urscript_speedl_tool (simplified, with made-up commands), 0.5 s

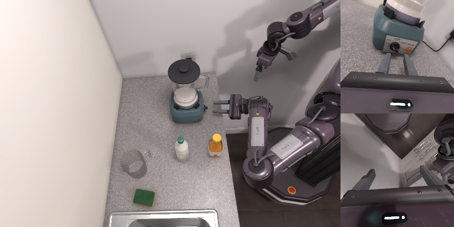R 348 810 708, 0 100 0, -64 0 -77, 110. L 130 929 601, -91 32 26, 18 -25 95, 31. Camera 977, -8 85 53, 100 10 0

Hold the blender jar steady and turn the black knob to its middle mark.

right: speedl(in_tool([0.000, 0.001, 0.003, 0.00, 0.00, 0.00]), a=5)
right: rq_move(0)
left: speedl(in_tool([-0.004, -0.001, 0.002, 0.00, 0.00, 0.00]), a=5)
left: rq_move(182)
